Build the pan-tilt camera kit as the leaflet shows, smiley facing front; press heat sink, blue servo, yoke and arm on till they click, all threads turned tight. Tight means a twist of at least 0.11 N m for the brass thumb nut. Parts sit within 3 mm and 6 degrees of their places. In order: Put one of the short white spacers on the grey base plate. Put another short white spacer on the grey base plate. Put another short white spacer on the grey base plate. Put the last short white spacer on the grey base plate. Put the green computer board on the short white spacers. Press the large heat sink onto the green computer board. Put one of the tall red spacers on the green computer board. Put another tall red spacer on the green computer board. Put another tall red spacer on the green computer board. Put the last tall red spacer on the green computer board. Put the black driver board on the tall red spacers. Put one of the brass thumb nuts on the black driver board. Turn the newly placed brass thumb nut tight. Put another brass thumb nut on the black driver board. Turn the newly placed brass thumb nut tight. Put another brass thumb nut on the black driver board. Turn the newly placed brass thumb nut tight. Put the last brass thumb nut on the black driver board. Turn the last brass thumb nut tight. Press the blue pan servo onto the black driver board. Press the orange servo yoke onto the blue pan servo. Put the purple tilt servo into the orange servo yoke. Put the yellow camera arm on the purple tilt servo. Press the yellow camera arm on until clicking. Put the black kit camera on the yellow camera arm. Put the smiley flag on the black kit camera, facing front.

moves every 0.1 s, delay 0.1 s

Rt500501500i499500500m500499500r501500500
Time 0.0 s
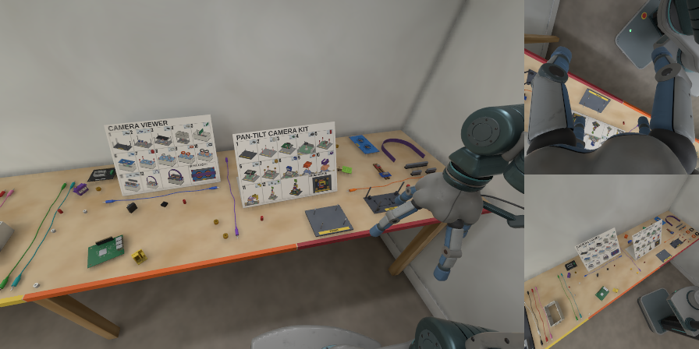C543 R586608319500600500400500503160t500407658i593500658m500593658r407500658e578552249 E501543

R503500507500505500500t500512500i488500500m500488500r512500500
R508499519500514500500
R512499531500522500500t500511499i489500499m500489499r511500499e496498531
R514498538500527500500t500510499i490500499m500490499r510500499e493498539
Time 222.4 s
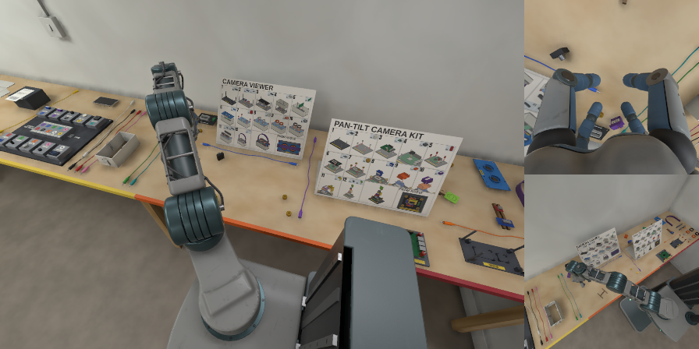C551 R420658437500600500417500556057t500462657i539500657m500538657r462500657e443583369 E426550

B517500500
B507500499
B506500495
B514500488
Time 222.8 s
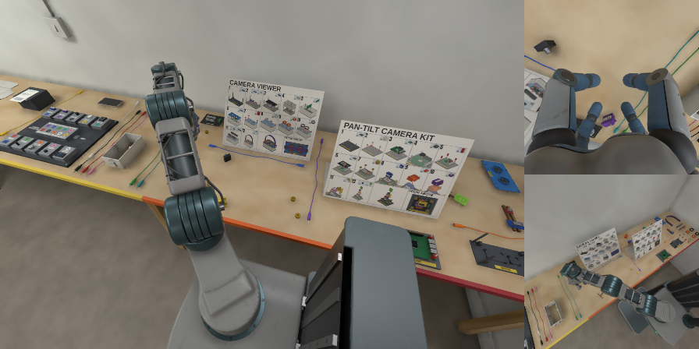C550 R419658437500600500417500556057t500462657i539500657m500538657r462500657e442583369 E426550

B525500479
R498501501 B535499471
B544499464
B551498459
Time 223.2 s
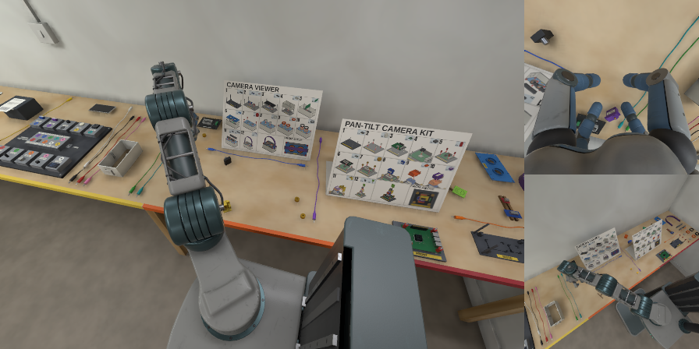C550 R420658437500600500417500556057t500462657i539500657m500538657r462500657e442583369 E426550

R499501500 B557498455
B562497451
B565497449
B566497448
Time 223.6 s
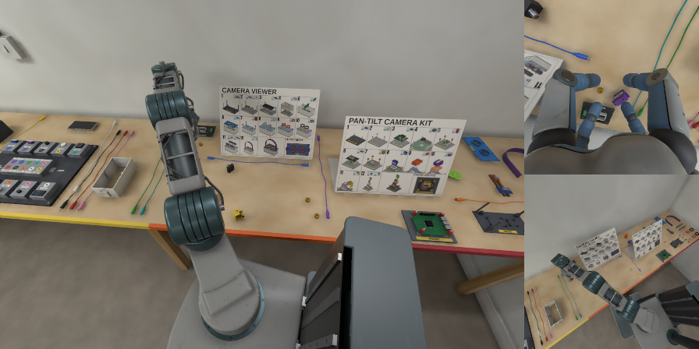C551 R420658437500600500417500556057t500462657i539500657m500538657r462500657e443583369 E426550

B566497449
B564497450
B560497453
B554497458
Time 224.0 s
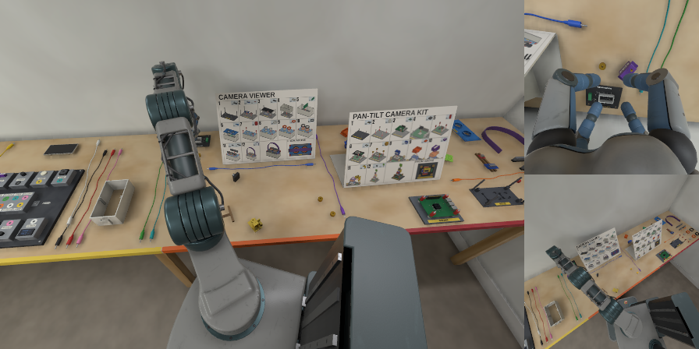C551 R420658437500600500417500556057t500462657i539500657m500538657r462500657e443583369 E426550

B547498464
B539498471
B530499478
B520499485
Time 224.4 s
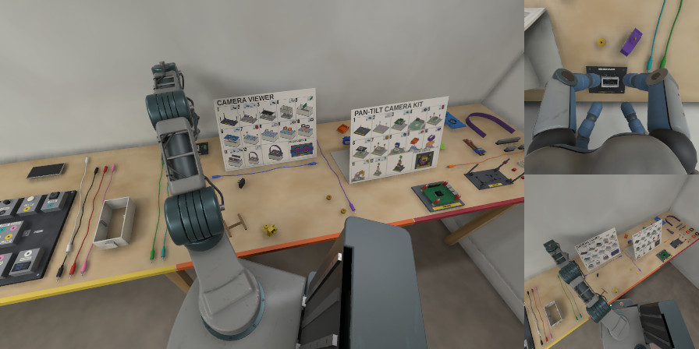C551 R420658437500600500417500556057t500462657i539500657m500538657r462500657e443583369 E426550

R500499499 B509499494
hold
R500499499
hold
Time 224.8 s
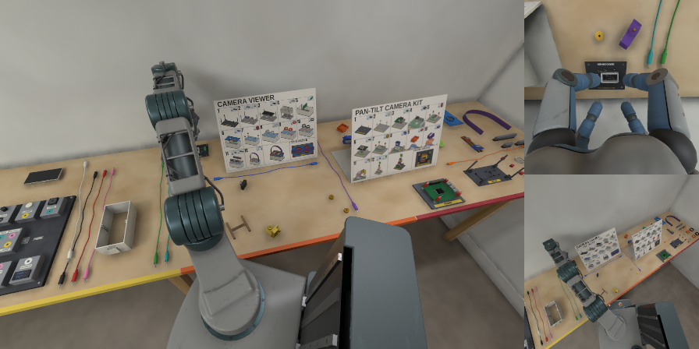C550 R420658437500600500417500556057t500462657i539500657m500538657r462500657e442583369 E426550

hold
hold
R501508501 B500500500
R501516502
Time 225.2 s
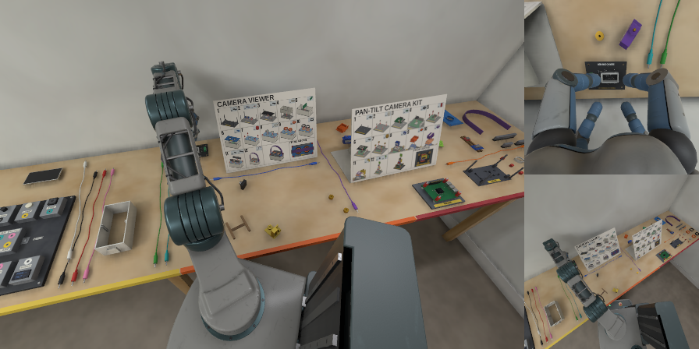C550 R419659437500600500417500556057t500462657i539500657m500538657r462500657e442583369 E426550

R502522503
R502522503
R502520503
R501516503
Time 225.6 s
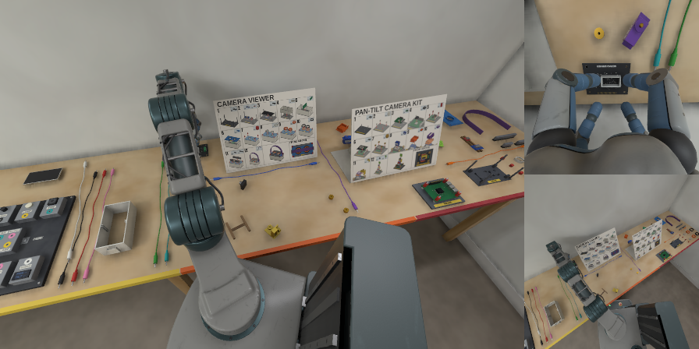C551 R420668438500600500417500556057t500462657i539500657m500538657r462500657e442587371 E426550

R500509502
hold
hold
hold
hold
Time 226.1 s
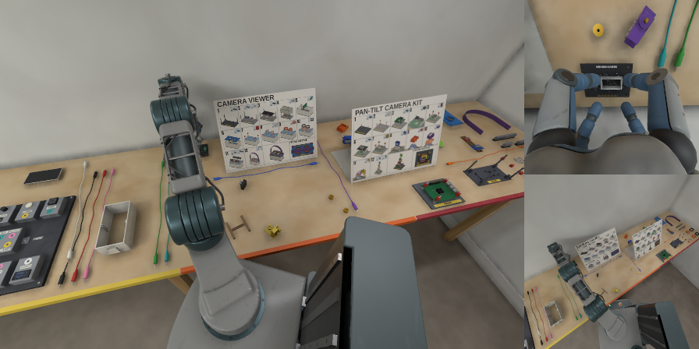C551 R420670438500600500417500556057t500462657i539500657m500538657r462500657e442589372 E426550

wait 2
R500508499500499500500t500502499i498500499m500497499r503500499
R500517499t500506499i491500498m500490498r509500498
R500521500t500502499i497500499m500496499r503500499
R500519500t500506499i491500498m500491497r509500498
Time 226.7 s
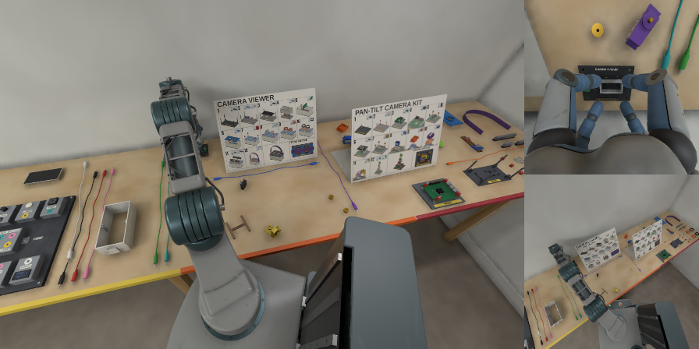C551 R420676438500600500416500555048t500466656i534500656m500532656r467500656e442591373 E426550

R500515500t500497501i504500501m500505501r495500501
R500512500i504500502r495500502
hold
R500502500r497500501
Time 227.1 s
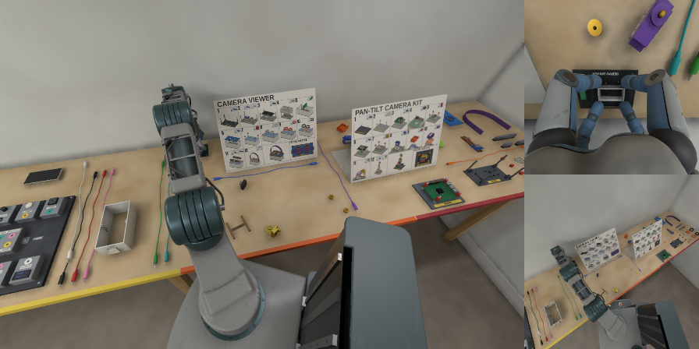C551 R420681438500600500417500555053t500463657i536500657m500536657r464500657e442593373 E426550

hold
Rr498500500
Ri501500500
Rt500511500i489500500m500489500r511500500
R501501500
R501502500t500512500i488500500m500489500r511500500
Rt500501500i497500500m500499500r501500500
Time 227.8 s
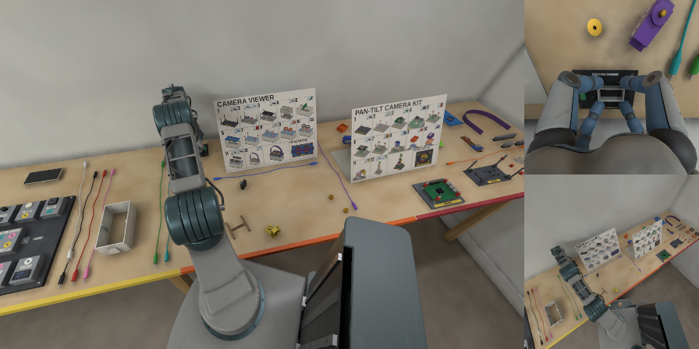C550 R420680438500600500416500555042t500470658i530500658m500531658r470500658e442593373 E426550

R500503500500501500500t500503498i495500497m500494497r505500497
R500503500t500506496i491500495m500490495r510500495
R501503500500500500500
Rt500506498
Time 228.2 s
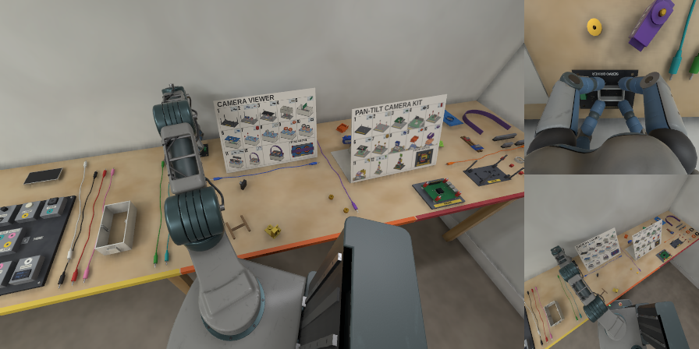C550 R420681439500600500417500556040t500471657i529500657m500530657r470500657e442593373 E426550

Ri492500497r509500497
R500499500
R500489499
R500475498
R502461494500502500500
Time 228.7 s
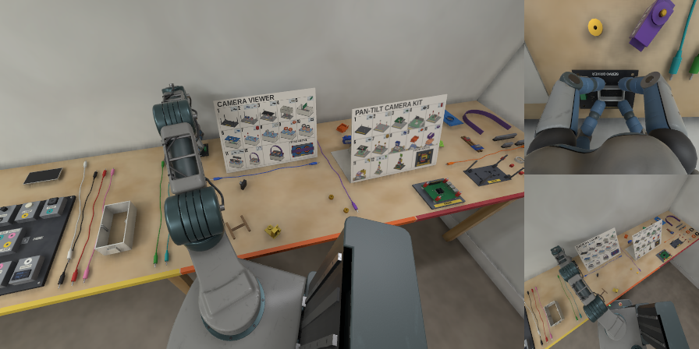C551 R421678438500600500417500555040t500471657i529500657m500530657r470500657e442590372 E426550

R504454488500505500500
R509459474500508500500
R514470460499510500500
R517482451499511500500
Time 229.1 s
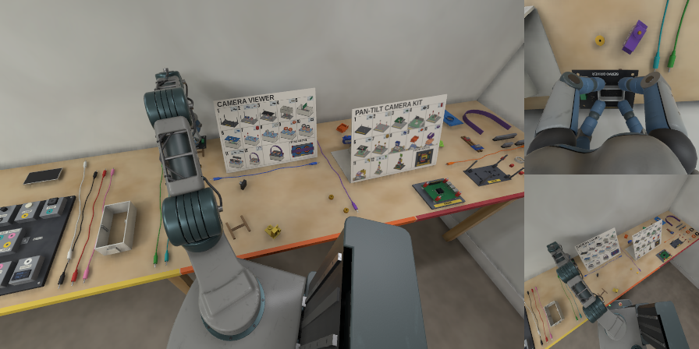C551 R423663433500600501421499561040t500471657i529500657m500530657r470500657e444578366 E426550

R519492448499511500500
R519498446499511499500
R519499446499511499500
R519499446499511500500
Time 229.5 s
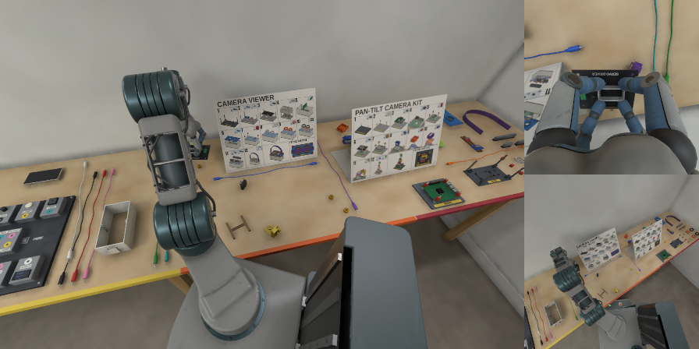C551 R431658409500600501433499574040t500471657i529500657m500530657r470500657e447558344 E426550

R519500447499511500500
R518500450499510499500
R516500454499509499500
R514500462498508500500
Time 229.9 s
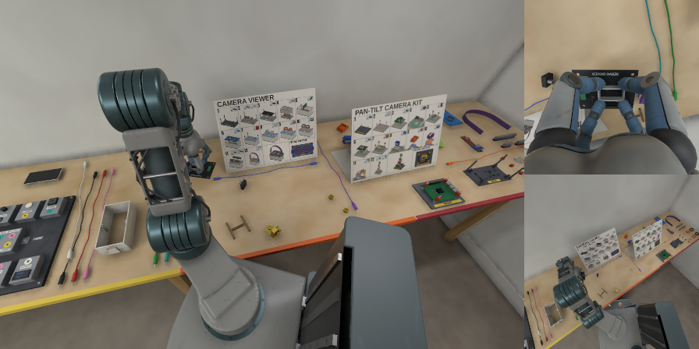C551 R438658387500600501445499583040t500471657i529500657m500530657r470500657e450551327 E426550

R511500470498506500500
R506500483499503499500
hold
hold
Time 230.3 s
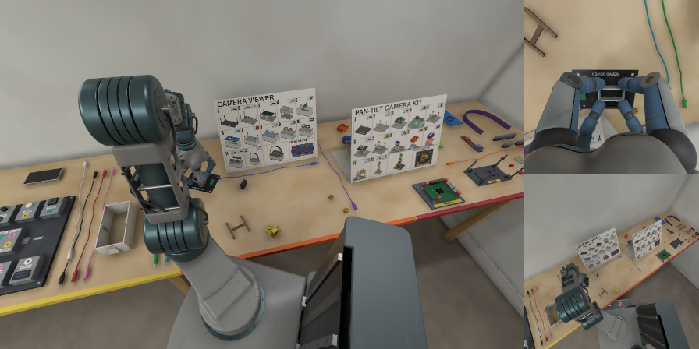C550 R442658377500600500451500587040t500471657i529500657m500530657r470500657e451549320 E426550

hold
hold
hold
B495500504
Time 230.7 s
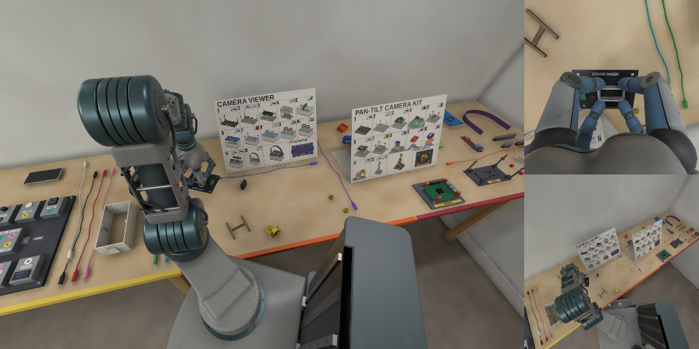C551 R442658377500600500451501587040t500471657i529500657m500530657r470500657e451549320 E426550

B485500512
B474500521
R501499499 B464499528
B456499535
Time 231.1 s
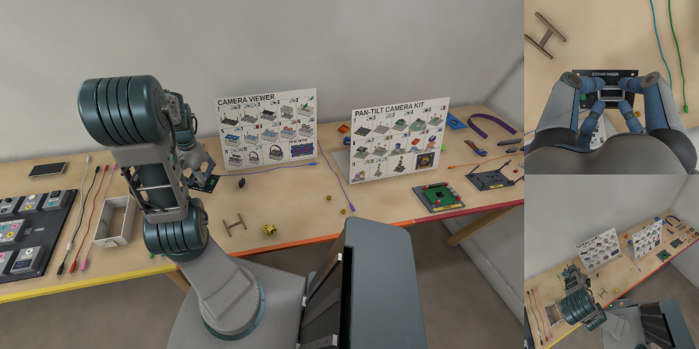C551 R442658377500600499451501587040t500471657i529500657m500530657r470500657e449549322 E426550

B449498541
B443498546
B438497549
B435497551
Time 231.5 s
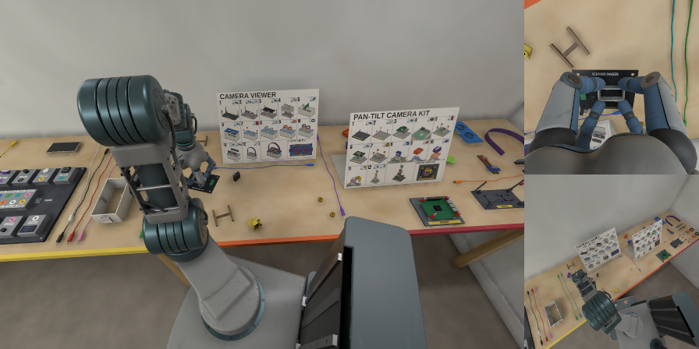C551 R442658377500600499451501587040t500471657i529500657m500530657r470500657e448549322 E426550

R500500500 B433497552
B434497551
R500500500 B437497550
B441497546
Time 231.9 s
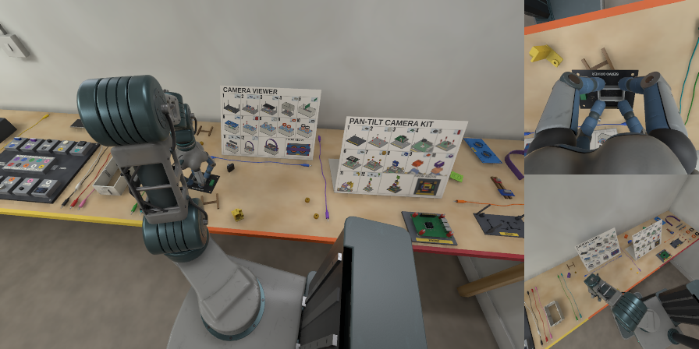C550 R442658377500600500451500587040t500471657i529500657m500530657r470500657e450549321 E426550

B447498541
B454498535
B463499530
B472499522
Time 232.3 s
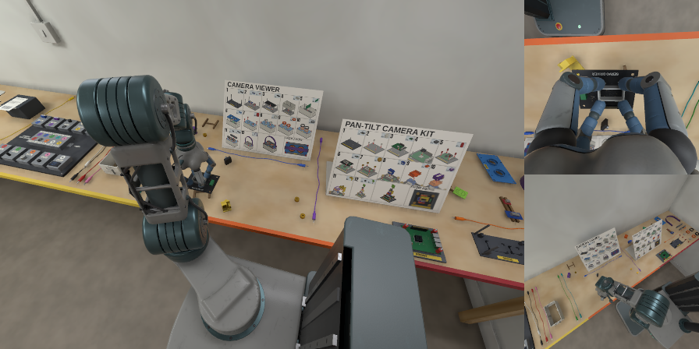C550 R442658377500600500451500587040t500471657i529500657m500530657r470500657e450549320 E426550

R500500501 B482499514
B492499506
B496499501
B493499500
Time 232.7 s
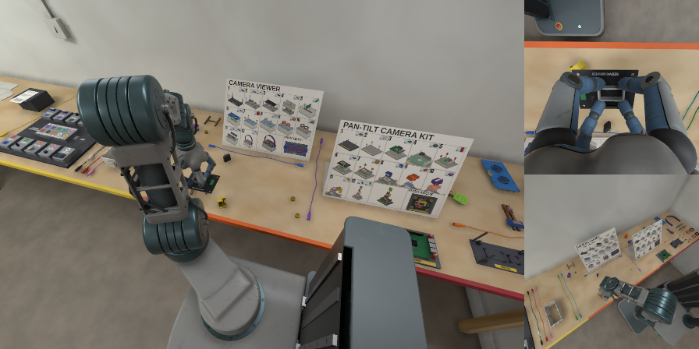C551 R442658377500600500451500587040t500471657i529500657m500530657r470500657e450549320 E426550

B487499500
B480499500
B474500499
Rm499492498 B468500497
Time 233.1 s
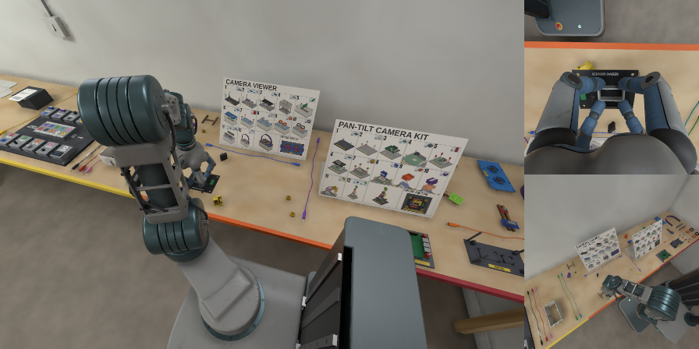C551 R442658377500600499451501587040t500471657i529500657m500530657r470500657e450549321 E426550

B463500497
B458500498
Rm499491497 B454500497
B449500497
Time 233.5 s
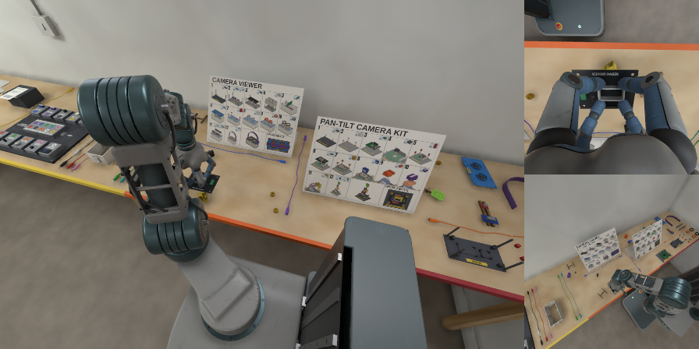C551 R442658377500600499451501587040t500471657i529500657m500530657r470500657e448549321 E426550

B445500498
B441500498
B437500498
B434500498
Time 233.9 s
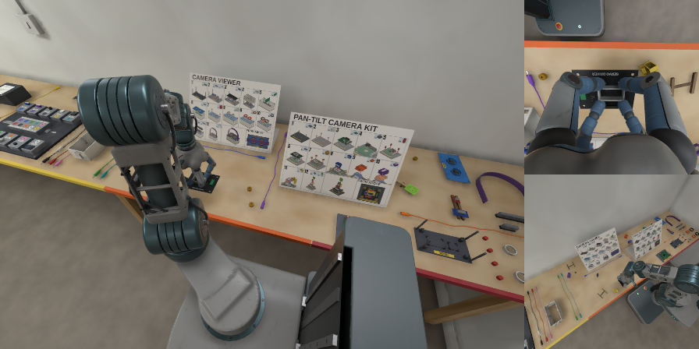C551 R442658377500600499451501587040t500471657i529500657m500530657r470500657e447549321 E426550

B433500498
B431501498
R500500500 B429501499
B428500500
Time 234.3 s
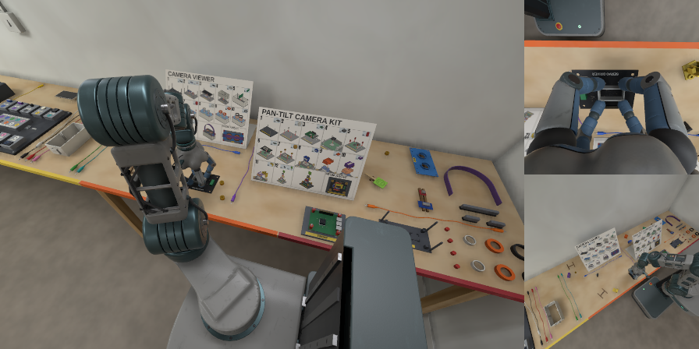C551 R442658377500600499451501587040t500471657i529500657m500530657r470500657e447549321 E426550

B427500501
B427500500
B428500499
B430500500
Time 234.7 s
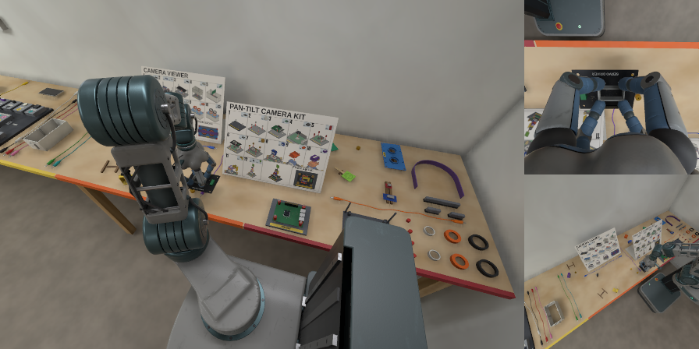C551 R442658377500600499451501587040t500471657i529500657m500530657r470500657e447549322 E426550

Rm499491497 B432500500
Rm499491497 B433500500
Ri493499498m499491497 B435500500
Rm499491497 B439500500
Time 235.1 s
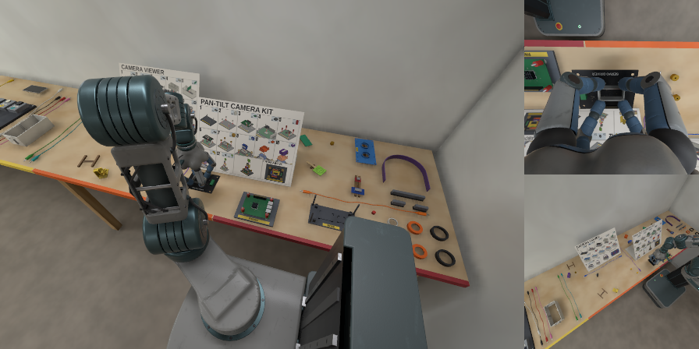C551 R442658377500600499451500587040t500471657i529500657m500530657r470500657e450549320 E426550

Rm499491497 B443500500
Rm499491497 B446500500
Rm499491496 B450500500
Rm499491496 B455500500
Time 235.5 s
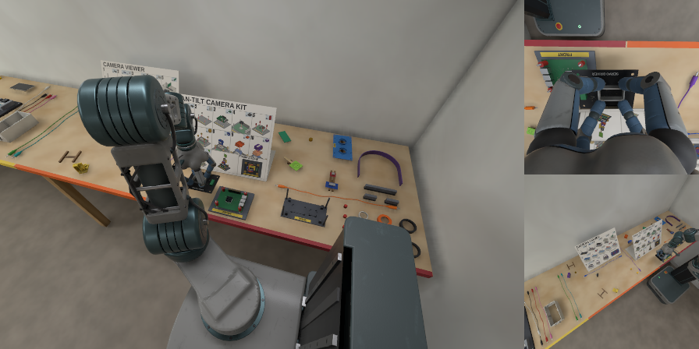C551 R442658377500600499451500587040t500471657i529500657m500530657r470500657e448549321 E426550

Rm499491496 B460500500
Rm499491497 B465500500
Ri492499497m499492497r509499497 B470500500
Ri492499497m499492497r509499497 B476500500
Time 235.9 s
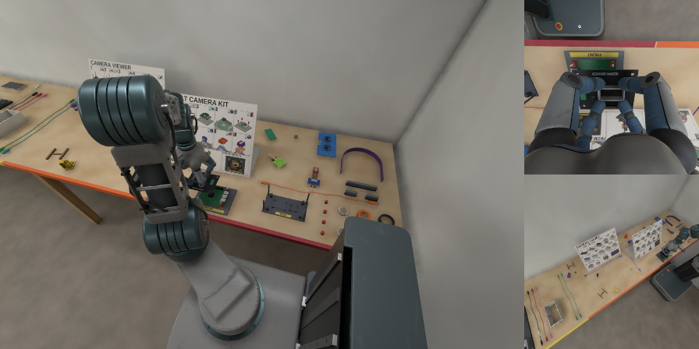C551 R442658377500600500451500587040t500471657i529500657m500530657r470500657e450549320 E426550

Ri492499497m499491497r509499497 B482500500
Rm499491497r509499497 B488500500
Rm499491497r509499497 B494500501
Rm499491497r509499497
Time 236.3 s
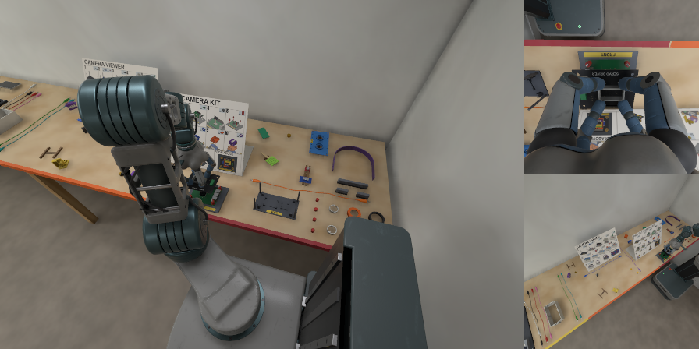C551 R442658377500600500451500587040t500471657i529500657m500530657r470500657e450549321 E426550

Rm499491497r509499497
Rm499491497r509499497
Rm499491497r509499497
Rm499491497r509499497
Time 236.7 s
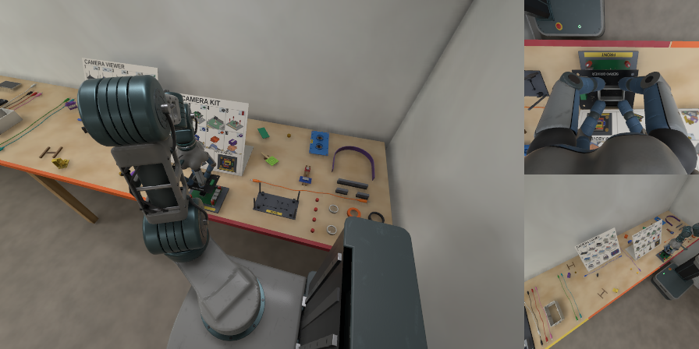C551 R442658377500600499451501587040t500471657i529500657m500530657r470500657e451549320 E426550

Rm499491497r509499497
Ri492499498m499491497r509499497
Ri492499498m499491497r509499497
Rm499491497r509499497
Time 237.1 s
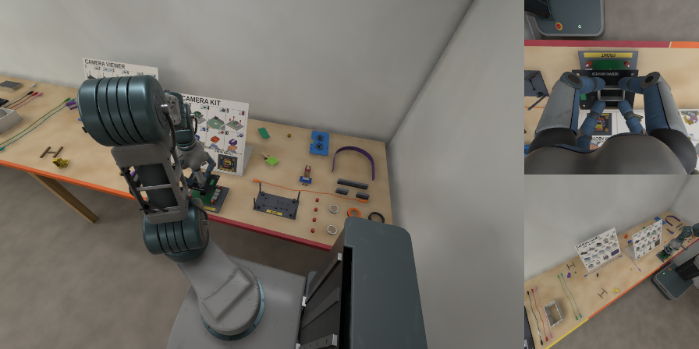C551 R442658377500600499451501587040t500471657i529500657m500530657r470500657e451549320 E426550

Ri492499497m499491497r509499497
R500501500i492499497m499491497r509499497
R500506500i492499497m499491497r509499497
R500512500i493499497m499491497r509499497
R500514500i493499497m499491497r509499497
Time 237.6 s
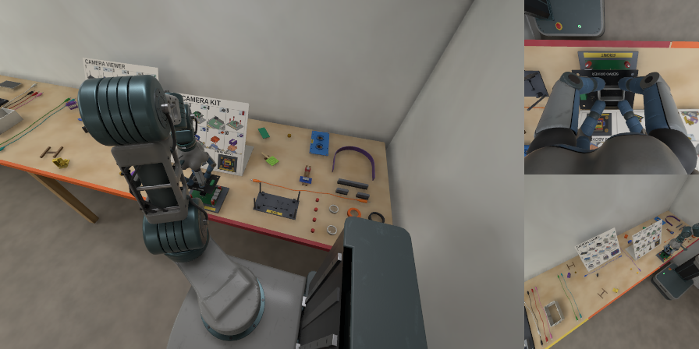C551 R442660377500600500451501587040t500471657i529500657m500530657r470500657e450549322 E426550

R500511499i492499497m499491497r509499497
R500506499i492499497m499491497r509499497
Ri492499497m499491497r509499497
Ri492499497m499491497r509499497
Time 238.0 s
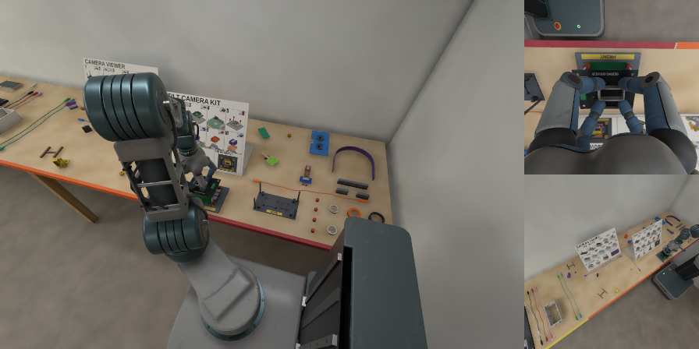C551 R442664377500600499451501587040t500471657i529500657m500530657r470500657e450550324 E426550

Ri492499497m499491497r509499497
Ri492499497m499491497r509499497
Ri492499497m499491497r509499497
Ri492499497m499491497r509499497
Ri493499497m499491497r509499497
Ri493499497m499491497r509499497
Ri493499497m499491497r509499497
Ri492499498m499491497r509499497
R500501500i492499498m499491497r509499497
R499504500i492499498m499491497r509499497
R499505500i492499497m499491497r509499497
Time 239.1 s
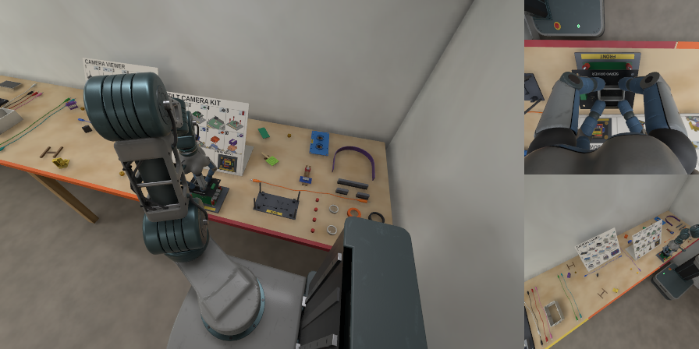C551 R442664377500600499451501587040t500471657i529500658m500530657r470500657e450550325 E426550

R500505500i492499497m499491497r509499497
R500505500i492499497m499491497r509499497
R500505500i493499497m498491497r509499497
R499505500i493499497m498491497r509499497
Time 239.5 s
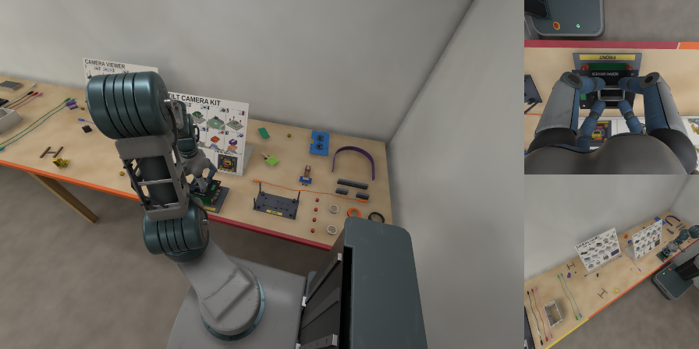C551 R442666377500600499451501587040t500471657i529500657m500530657r470500657e450550326 E426550

R500505500501500501500i492499497m498491497r509499497
R500505500i492499497m498491497r509499497
R500505499i492499497m498491497r509499497
R499505499i492499497m498491497r509499497
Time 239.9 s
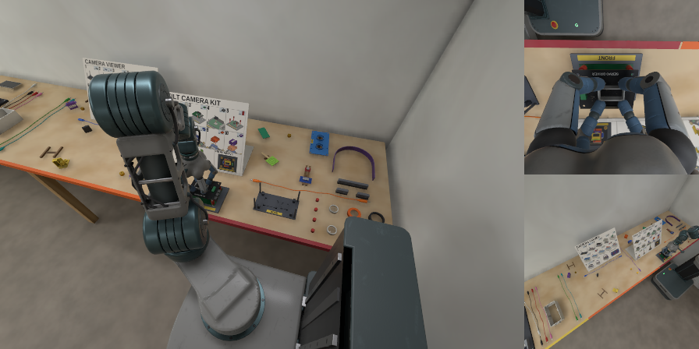C551 R442668377499600500451499587040t500471657i529500657m500530657r470500657e450551327 E426550

R500505500i492499497m498491497r509499497
R500504500i492499497m498491497r509499497
R500504500i492499497m498491497r509499497
R500504500i493499497m498491497r509499497
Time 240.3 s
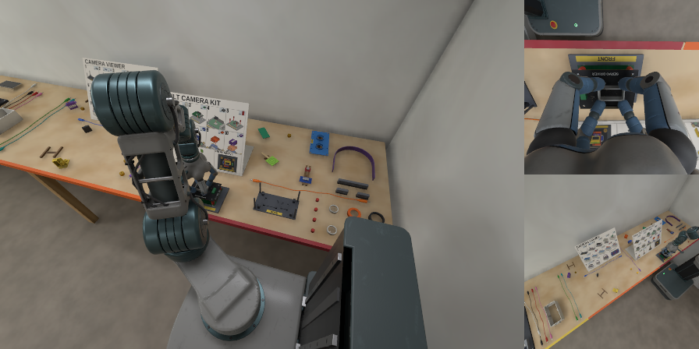C551 R442671377499600500451499587040t500471657i529500657m500530657r470500657e449552329 E426550

R500504500i493499497m498491497r509499497
R500504500i493499497m498491497r509499497
R500504500i492499498m498491497r509499497
R500504500i492499498m498491497r509499497
